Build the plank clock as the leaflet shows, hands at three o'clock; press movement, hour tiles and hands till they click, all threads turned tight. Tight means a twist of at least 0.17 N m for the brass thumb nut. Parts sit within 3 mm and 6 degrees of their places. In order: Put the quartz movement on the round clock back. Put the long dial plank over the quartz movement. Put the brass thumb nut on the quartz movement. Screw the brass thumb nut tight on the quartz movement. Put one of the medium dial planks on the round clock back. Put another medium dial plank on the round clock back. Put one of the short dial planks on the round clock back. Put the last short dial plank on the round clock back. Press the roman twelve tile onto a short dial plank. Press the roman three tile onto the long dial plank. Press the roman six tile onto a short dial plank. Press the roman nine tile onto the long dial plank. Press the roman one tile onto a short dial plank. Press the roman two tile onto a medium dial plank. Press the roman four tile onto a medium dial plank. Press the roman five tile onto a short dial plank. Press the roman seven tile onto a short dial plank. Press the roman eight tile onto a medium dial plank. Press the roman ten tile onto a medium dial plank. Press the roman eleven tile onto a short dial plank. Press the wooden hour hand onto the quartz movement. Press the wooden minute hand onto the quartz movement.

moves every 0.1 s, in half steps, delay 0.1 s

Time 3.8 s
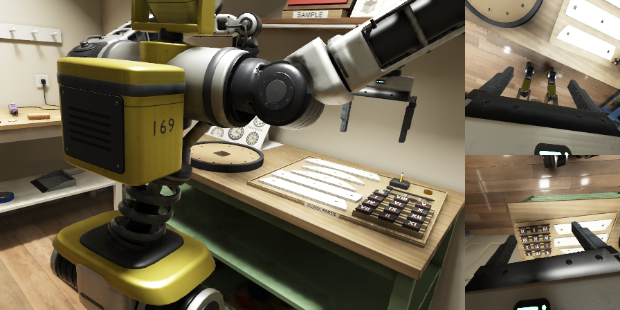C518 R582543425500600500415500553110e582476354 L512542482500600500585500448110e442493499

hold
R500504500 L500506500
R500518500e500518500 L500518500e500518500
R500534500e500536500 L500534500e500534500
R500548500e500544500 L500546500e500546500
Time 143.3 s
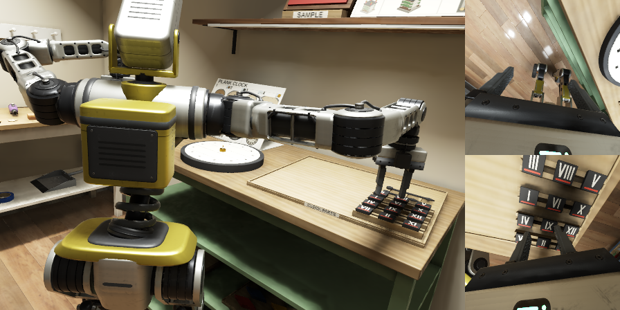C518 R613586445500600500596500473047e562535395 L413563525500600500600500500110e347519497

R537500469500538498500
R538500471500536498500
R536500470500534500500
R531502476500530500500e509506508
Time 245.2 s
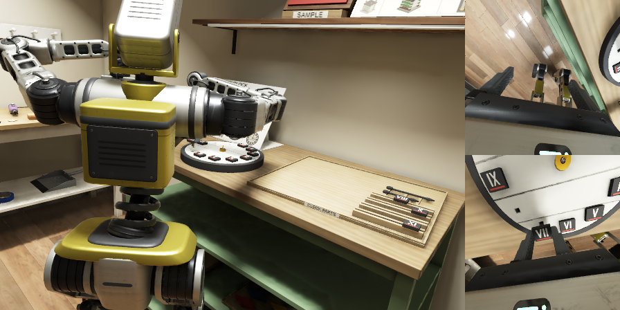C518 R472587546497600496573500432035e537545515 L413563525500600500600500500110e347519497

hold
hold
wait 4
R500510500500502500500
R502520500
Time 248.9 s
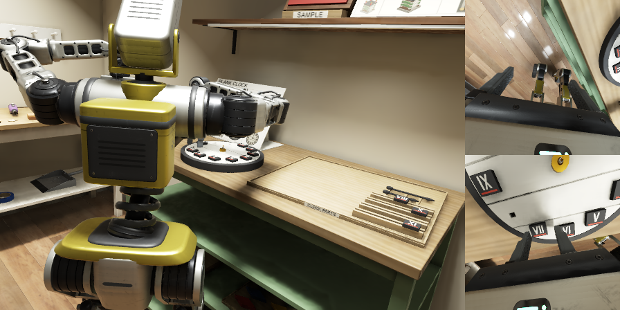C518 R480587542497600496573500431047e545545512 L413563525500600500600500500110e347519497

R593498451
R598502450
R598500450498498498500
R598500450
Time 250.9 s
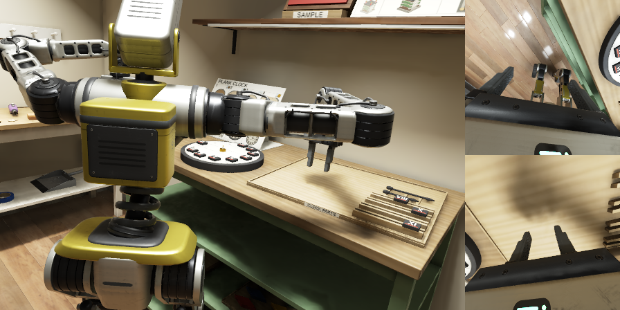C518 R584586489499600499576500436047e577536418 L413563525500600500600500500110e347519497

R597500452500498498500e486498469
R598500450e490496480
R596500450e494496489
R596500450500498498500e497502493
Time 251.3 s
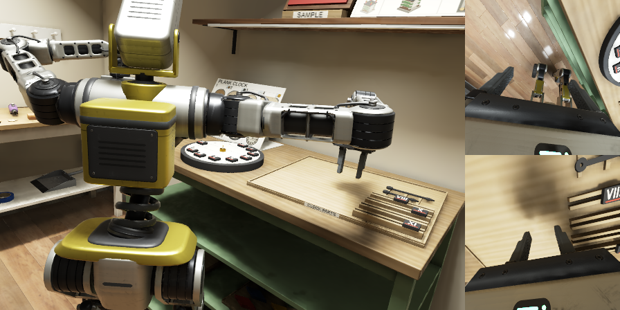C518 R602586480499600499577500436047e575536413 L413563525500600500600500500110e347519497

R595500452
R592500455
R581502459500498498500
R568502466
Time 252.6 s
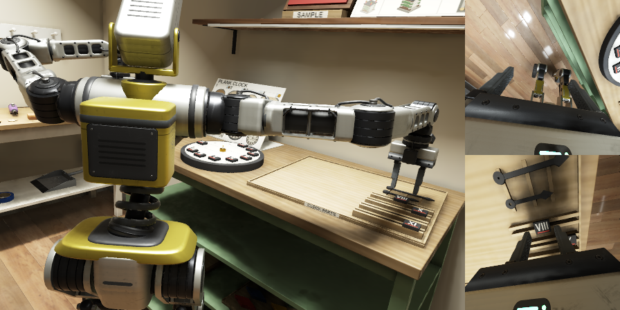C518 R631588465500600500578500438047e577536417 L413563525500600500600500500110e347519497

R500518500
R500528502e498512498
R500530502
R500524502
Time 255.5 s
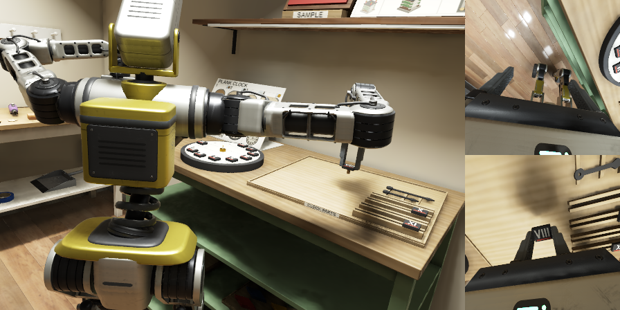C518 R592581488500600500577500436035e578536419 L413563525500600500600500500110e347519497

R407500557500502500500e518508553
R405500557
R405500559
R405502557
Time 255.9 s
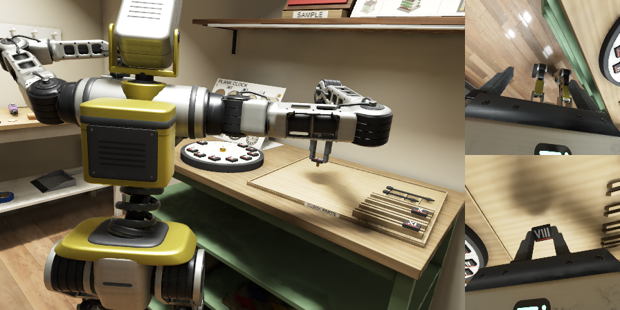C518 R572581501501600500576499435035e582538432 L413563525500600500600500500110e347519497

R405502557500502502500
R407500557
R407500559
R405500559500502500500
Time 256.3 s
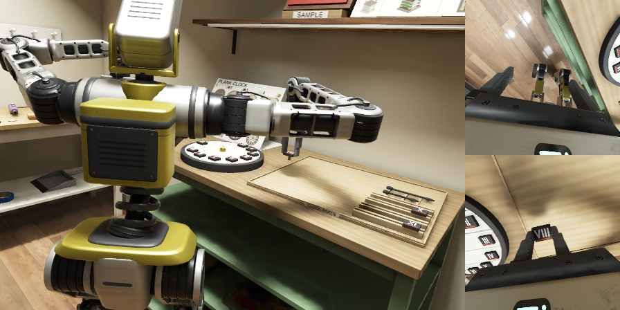C518 R551581513500600500576500435035e583541453 L413563525500600500600500500110e347519497

R405500557
R407500557e473510607
R407500557502502502500
R405500559
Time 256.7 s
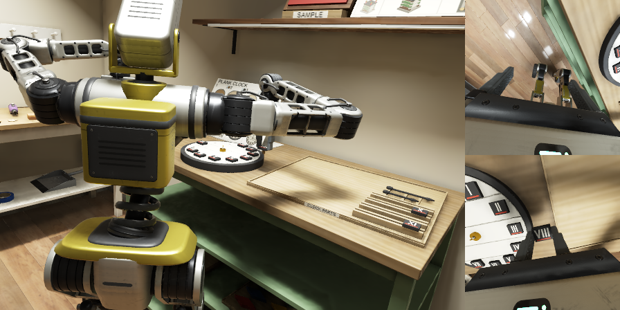C518 R531581525500600499575499434035e577543477 L413563525500600500600500500110e347519497

R405500559
R405500557
R407500557502502500500e437488581
R407500557e430476578
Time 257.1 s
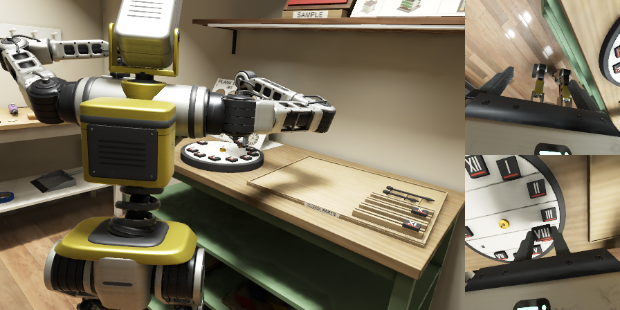C518 R510581538500600499575500433035e564544497 L413563525500600500600500500110e347519497

R407500557e423480572
R405500557500502500500
R405498557
R410500556
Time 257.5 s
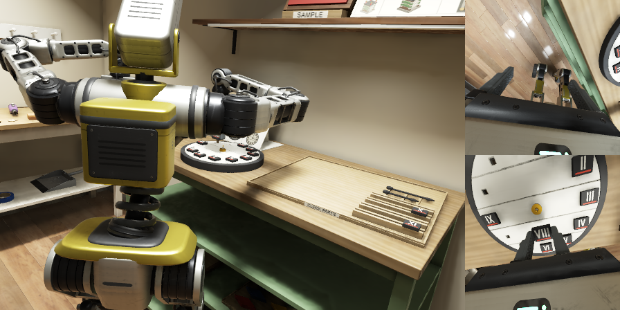C518 R490581550500600499573499432035e545541512 L413563525500600500600500500110e347519497

R416504553
R433518542
R453532530502502502500
R478534516
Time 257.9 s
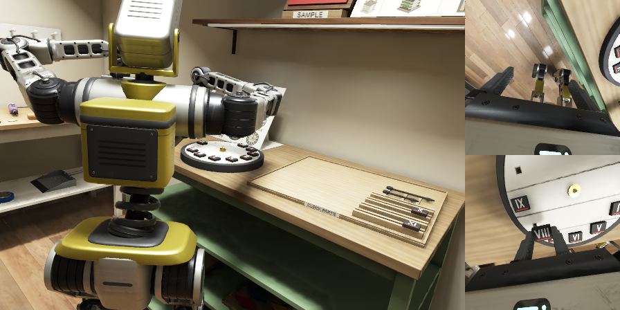C518 R473585560500600499573499432035e530541518 L413563525500600500600500500110e347519497

R495524507
R500512502
hold
hold
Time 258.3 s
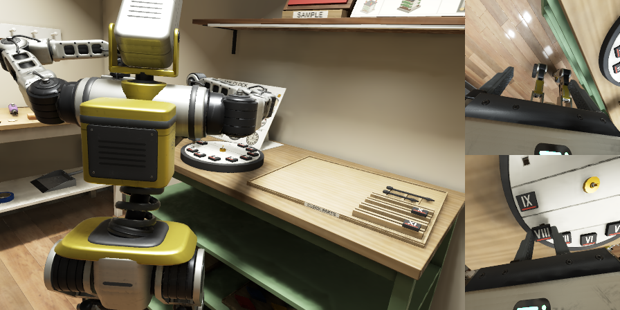C518 R472588561500600500573500431035e529543518 L413563525500600500600500500110e347519497

hold
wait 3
R500510500
R500520500
R500528500
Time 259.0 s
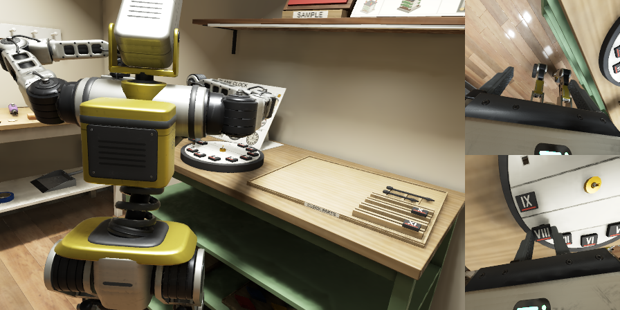C518 R472590561500600500573500431035e529544518 L413563525500600500600500500110e347519497

R500528500
R500530498
R500530500
R500526500
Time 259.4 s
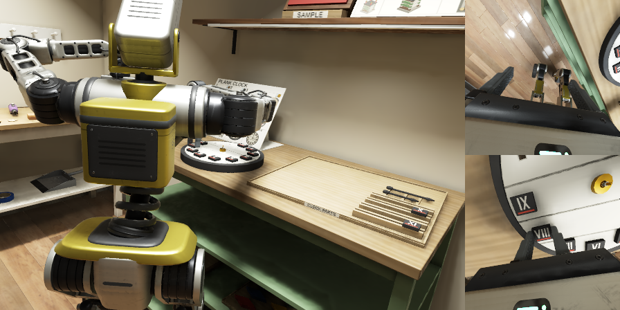C518 R472595561500600500573500431035e529546518 L413563525500600500600500500110e347519497

R500530500
R500532500
R500530500
R500524500
R500516500
R500510500
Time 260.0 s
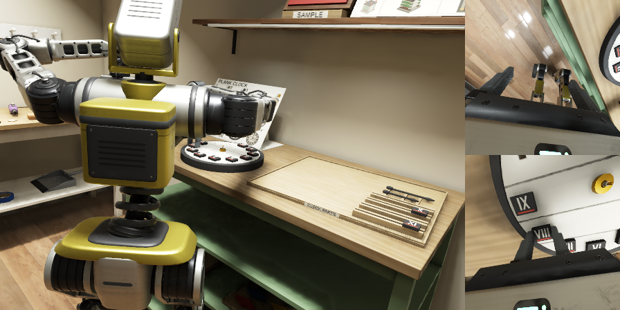C518 R472595561500600501573501431035e529546518 L413563524500600500600500500110e347519497

R500504500
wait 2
R500500500
R500498500
hold
R500496500
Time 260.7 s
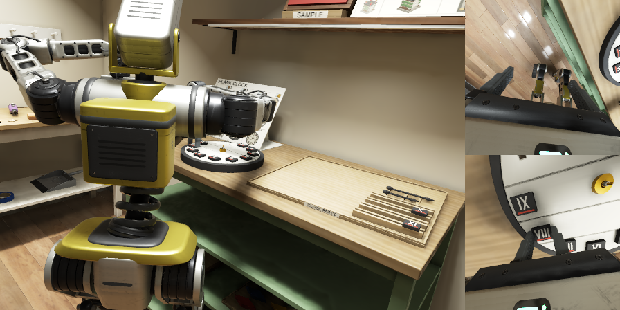C518 R472595561500600500573501431035e530546518 L413563525500600500600500500110e347519497

hold
hold
R500496500500500500512
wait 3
R500494500
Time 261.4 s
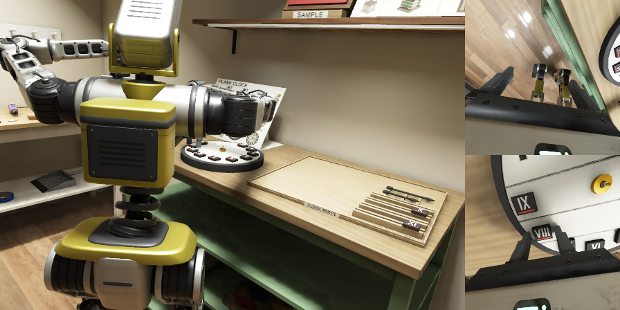C518 R472594561500600501573501431047e530546518 L413563525500600500600500500110e347519497

R500480500
R514468489
R538462471
R564468456498498500500
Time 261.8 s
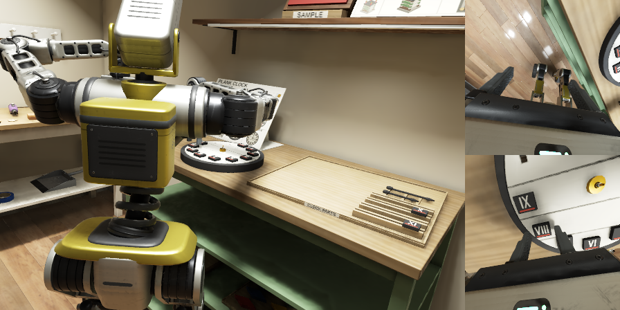C518 R474589559500600500573501432047e534544517 L413563525500600500600500500110e347519497

R580484445
R590498436
R593502433500498500500
R593500433
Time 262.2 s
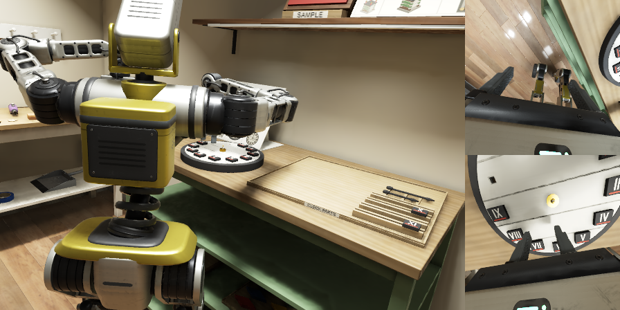C518 R494586546500600501574501433047e553544506 L413563525500600500600500500110e347519497

R593502433
R593502433
R592500435
R592502435498498500500
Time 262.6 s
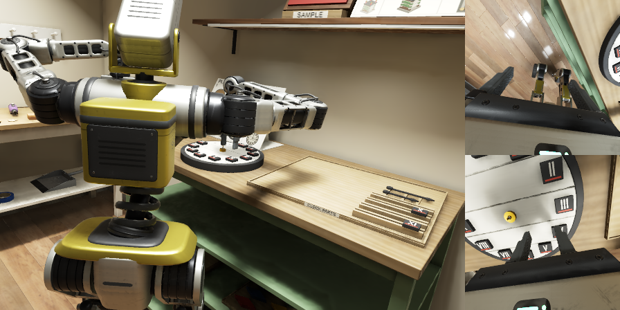C518 R514586532500600501574501433047e570544488 L413563525500600500600500500110e347519497

R593502433
R593500433498498498500
R593500433
R592500435
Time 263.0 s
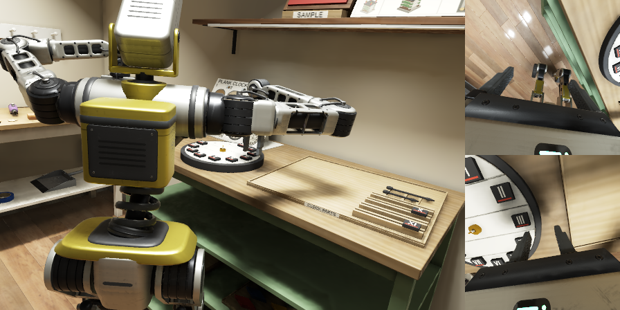C518 R534586517500600500575500434047e581542464 L413563525500600500600500500110e347519497

R592500435500498500500
R592500435
R590500434e495488383
R590500434
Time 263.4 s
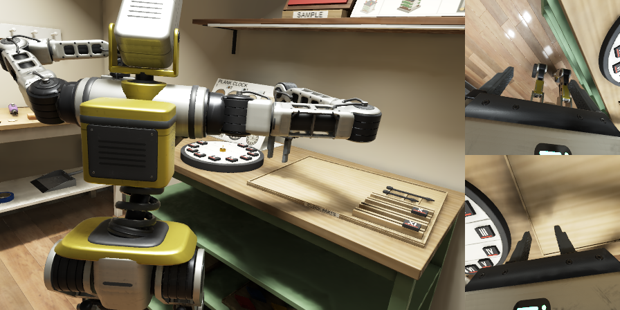C518 R551586505500600501576501435047e583539437 L413563525500600500600500500110e347519497

R592500435498498500500
R593500433
R592500435e471496421
R592500435e469498429
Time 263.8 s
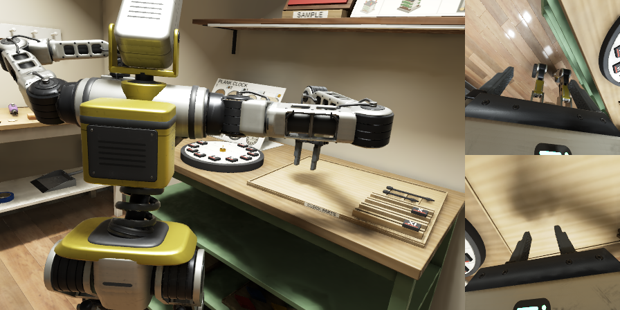C518 R571586491499600500576500435047e577537417 L413563525500600500600500500110e347519497

R592500435500498498500e470498443
R592500435e473498452
R590500434e477498463
R590500434e483498474
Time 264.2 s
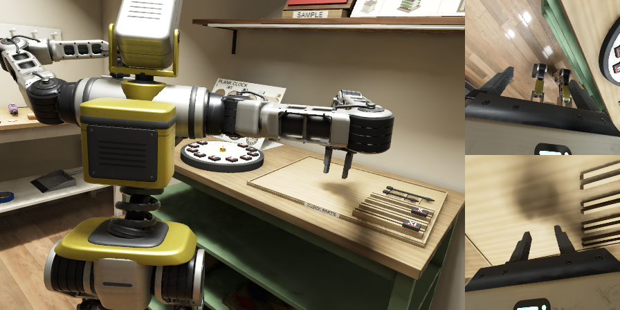C518 R593586475500600501577501436047e571536406 L413563525500600500600500500110e347519497

R590500434498498500500e487500481
R592500435e494502491
R592500435
R590500436500498498500
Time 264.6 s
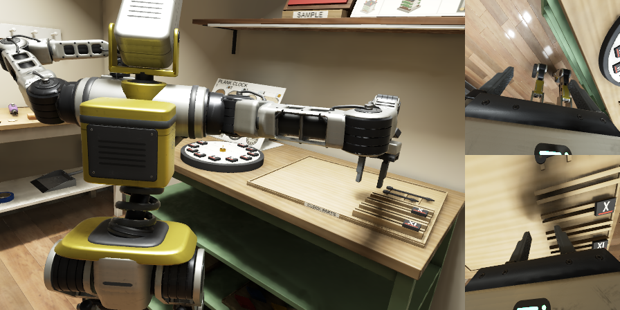C518 R610586462499600500577501436047e569537404 L413563525500600500600500500110e347519497

R588500438
R581500443
R568502454e514502521
R547506469e515506519
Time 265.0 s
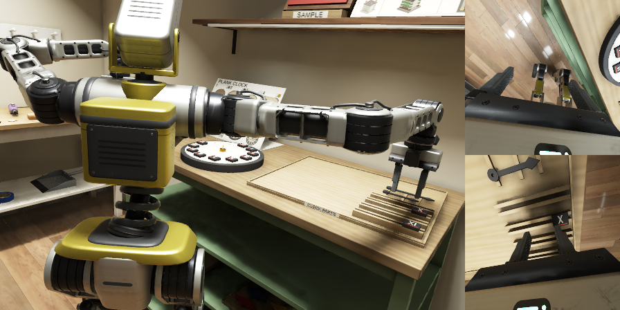C518 R628586449500600500578501437047e571536407 L413563525500600500600500500110e347519497

R525512485e506506509
R509512496e505502505
Re502506500
hold
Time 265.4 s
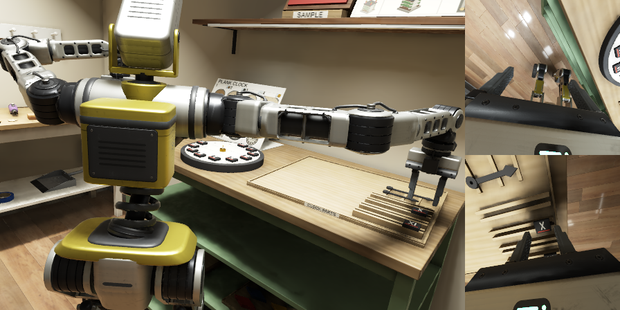C518 R633588446500600500578500437047e572537408 L413563525500600500600500500110e347519497

hold
hold
R500500500
hold
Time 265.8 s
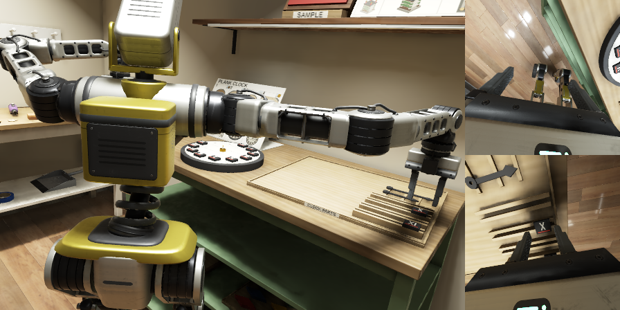C518 R633589446500600500578500437047e572538408 L413563525500600500600500500110e347519497

hold
R502508500
R502518500500498500500
R502526500
R500530500
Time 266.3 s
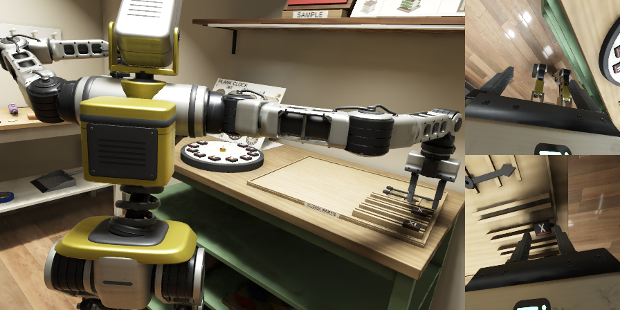C518 R634592446500600500578500438047e572538408 L413563525500600500600500500110e347519497

R500526500
R500516500
hold
R500502500
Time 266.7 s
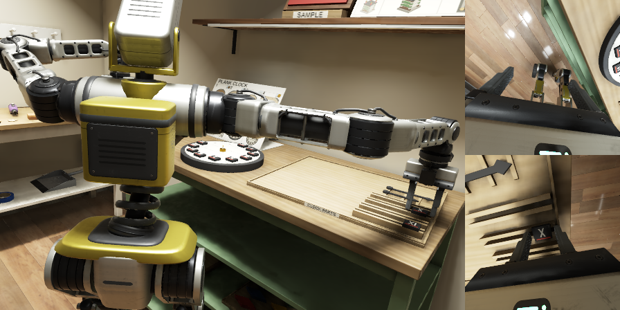C518 R634596446500600500578500438047e572539408 L413563525500600500600500500110e347519497

R500500500500500500460
R500500500500500500460
R500500500500500500465
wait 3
R500486500
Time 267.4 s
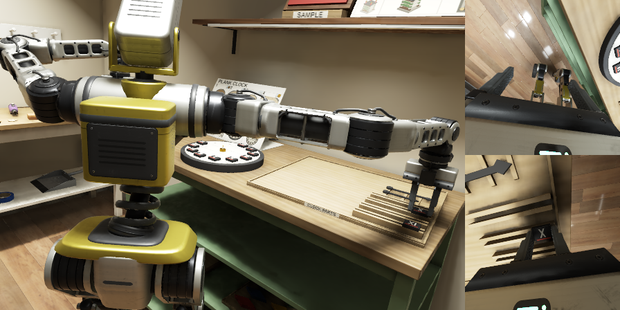C518 R634596446500600500578500438035e572539408 L413563525500600500600500500110e347519497

R500470502
R492446509
R480430520
R455442540e497490495
